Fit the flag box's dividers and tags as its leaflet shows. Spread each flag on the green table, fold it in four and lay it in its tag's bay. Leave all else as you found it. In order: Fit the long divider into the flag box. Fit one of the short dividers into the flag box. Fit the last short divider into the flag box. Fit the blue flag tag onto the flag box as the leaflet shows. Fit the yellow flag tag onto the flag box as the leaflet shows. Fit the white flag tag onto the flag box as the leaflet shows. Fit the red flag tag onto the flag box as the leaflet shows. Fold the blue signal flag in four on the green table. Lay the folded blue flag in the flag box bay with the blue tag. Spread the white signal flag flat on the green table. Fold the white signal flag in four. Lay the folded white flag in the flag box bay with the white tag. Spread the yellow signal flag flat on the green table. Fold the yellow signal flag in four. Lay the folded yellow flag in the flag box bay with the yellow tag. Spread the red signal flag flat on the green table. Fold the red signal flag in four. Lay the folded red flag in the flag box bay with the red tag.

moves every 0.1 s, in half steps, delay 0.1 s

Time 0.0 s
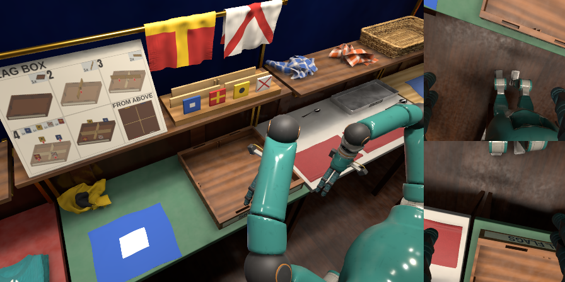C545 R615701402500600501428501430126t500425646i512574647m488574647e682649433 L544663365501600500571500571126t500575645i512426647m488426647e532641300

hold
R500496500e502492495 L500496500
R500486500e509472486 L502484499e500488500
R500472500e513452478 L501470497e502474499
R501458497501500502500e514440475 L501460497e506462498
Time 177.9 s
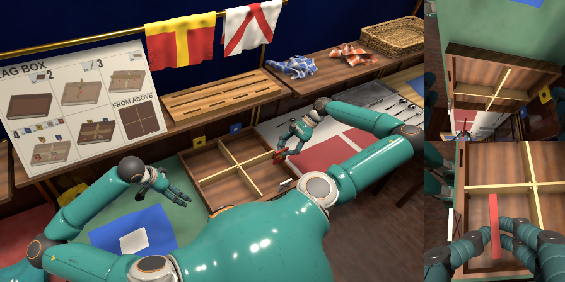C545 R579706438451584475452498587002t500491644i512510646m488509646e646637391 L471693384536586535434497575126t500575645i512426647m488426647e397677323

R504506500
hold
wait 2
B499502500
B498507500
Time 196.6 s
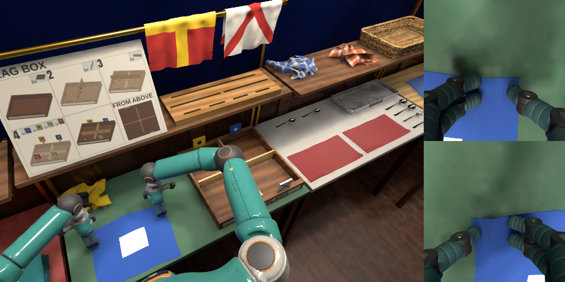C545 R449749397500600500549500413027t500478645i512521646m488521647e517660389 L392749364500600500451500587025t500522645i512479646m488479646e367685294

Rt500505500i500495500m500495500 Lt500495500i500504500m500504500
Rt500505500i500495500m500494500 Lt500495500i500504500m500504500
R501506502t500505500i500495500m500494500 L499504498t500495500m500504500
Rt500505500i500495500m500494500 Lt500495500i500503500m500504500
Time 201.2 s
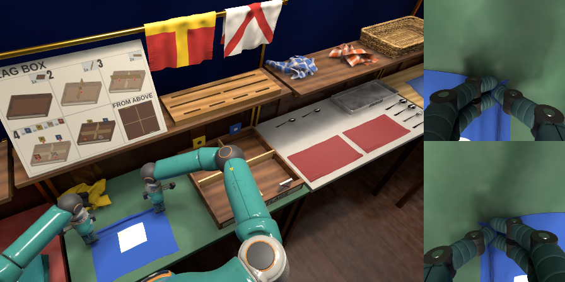C545 R449748396500600500549500413000t500492645i512503646m488503646e518660389 L392748364500600500451500587000t500507645i512496646m488496646e366684293

R508470486 L508470486501498502500
R513472478503500501500 L511472479503498501500
R513474473 L513474473503500503500
R514476471505500502500 L514476471503500503500
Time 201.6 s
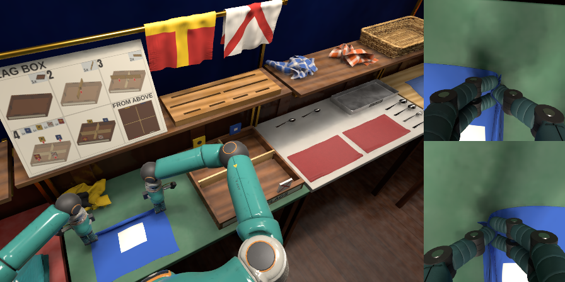C545 R451742392499600501549502413000t500492645i512503646m488503646e522655390 L394742360498600502451498587000t500507645i512496646m488496646e364682290

R516478470505500502500 L516478470505500502500
R517482468505500502500e517474500 L516482468505500502500
R517486466506500504500 L517486466508500503500
R518490463508500505500 L519490465508500505500
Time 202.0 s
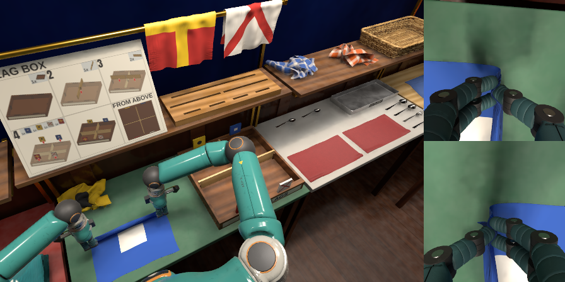C545 R455737385496600507549508413000t500492645i512503646m488503646e526650390 L397737353496600507451492587000t500507645i512496646m488496646e361680285

R520496462508500505500 L520496462508500505500
R520498462510500505500 L520498462508500505500
R518502463510500505500 L520502462510500505500
R518506463508500505500 L519506465510500505500
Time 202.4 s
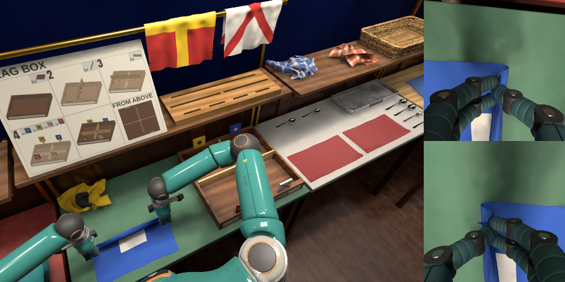C545 R459737378492599514549516414000t500492645i512503646m488503646e529648390 L402737345492599514451484586000t500507645i512496646m488496646e358681279

R518512463508500505500 L519510465508500505500
R518516463510500505500 L519514465508500505500
R519518465510500505500 L519516465508500505500
R519520467510500503500 L517520466508500505500
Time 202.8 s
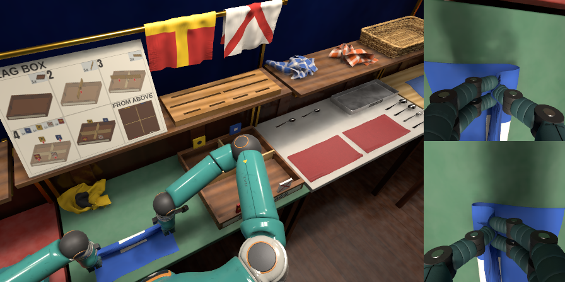C545 R462739370488597522548525416000t500492645i512503646m488503646e529650390 L405739338488597521452476584000t500507645i512496646m488496646e357683275

R517522468508500503500 L516522468508500505500
R514522471508500505500 L514522471508500505500
R513520473508500503500 L513520473508500503500
R509516479505500502500 L510516481506500504500
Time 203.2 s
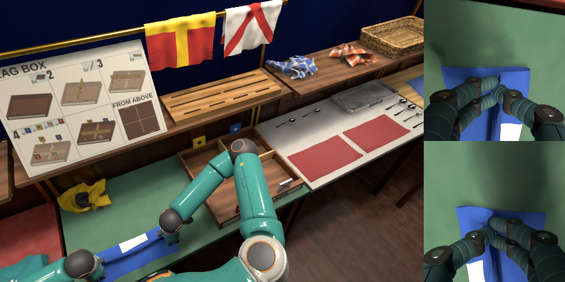C545 R466744363485595528547532418000t500492645i512503646m488503646e527655390 L409744331484595528453468582000t500507645i512496646m488496646e357687271

R507512484505500502500 L507512484505500502500
R505508492 L505506492
R501502497
L500502500
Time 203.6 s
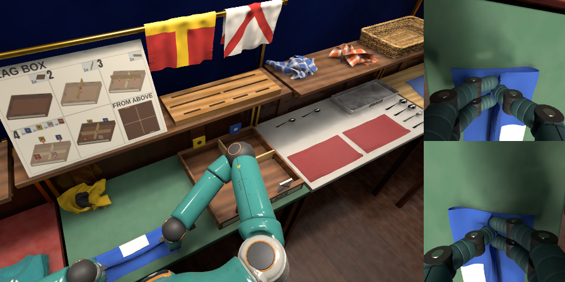C545 R466745362484594530547534418000t500492645i512503646m488503646e526658390 L410745329483594530453466582000t500507645i512496646m488496646e358689270

R500500500
hold
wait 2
R503502501
hold
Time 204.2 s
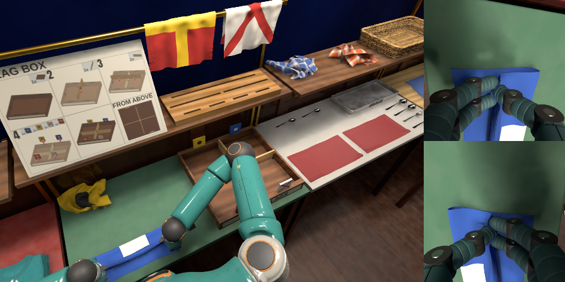C545 R466745362484594530547534418000t500492645i512503646m488503646e526658390 L410745329483594530453466582000t500507645i512496646m488496646e358689270

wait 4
R499500498t500521488i500486492m500484491 Lt500478486i500515491m500517490
R501500497497500499500t500502496i500503498m500503498 L501500497498500501500t500498496i500498498m500498498
R502500495t500482500i500521500m500520500 L502500495497500499500t500518500i500479500m500479500
R503500497497500499500t500476501i500526501m500526501 L502500495497500497500t500525501i500474501m500478501
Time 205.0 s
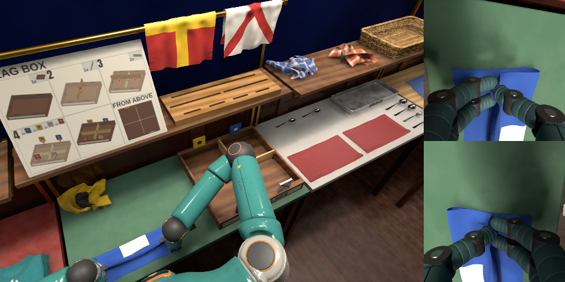C545 R467745361484595529547533418002t500489643i512508645m488508645e526658390 L410745329483594529453467582001t500510644i512491645m488491646e358689270

R502500495497500499500t500477502i500524501m500525501 L502500495497500497500t500524502i500477502m500477501
R502498495497500497500t500489501i500513501m500513500 L502500495496500500500t500512500i500488500m500488500
R504498494495500498500i500505500m500505500 L504500494496500500500t500504500i500496500
R502500495e497492499 L504500494497500497500
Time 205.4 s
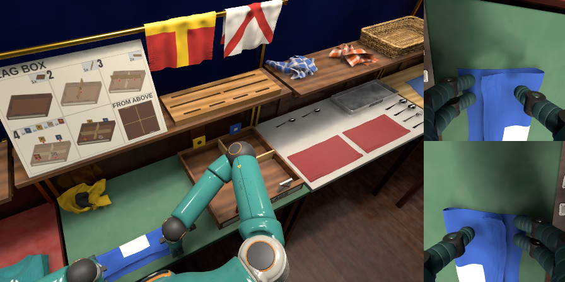C545 R468745360486595526547530417045t500468645i512531646m488530646e526657390 L410745328484595526453470583045t500532645i512469646m488470646e358688270

R502500495497500499500 L504500494497500497500
R502500493497500497500 L502500495497500497500
R504500494495500498500 L502500495497500497500
R504500494495500498500 L502498495497500497500
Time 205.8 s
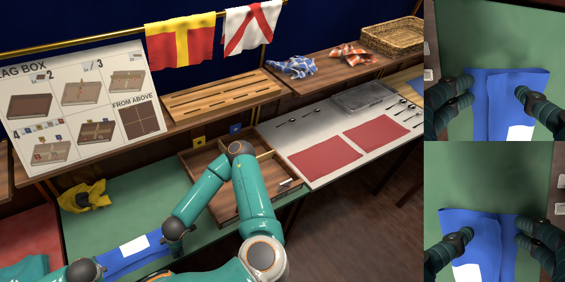C545 R468745359487596524548527416046t500468645i512531646m488530647e526656390 L411745326487596523452473584045t500532645i512469647m488470646e357688270

R504498494 L504498494497500499500
R502498495497500499500 L503500497497500499500
R500500496497500499500 L503500497497500499500
L501500497497500499500
